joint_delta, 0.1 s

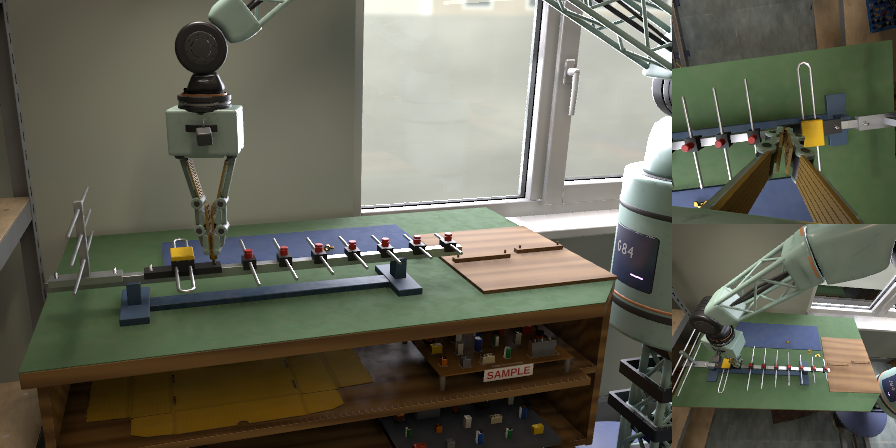R joints 3 56 73 0 52 -80, 986 -56 919, 0 1 -100, 97 -24 0, 3. Torso joints 157. Base. Camera 1041 1078 1293, -23 -93 -29, -97 24 0

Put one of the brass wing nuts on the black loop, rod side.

R499503502498494502497 B500500500
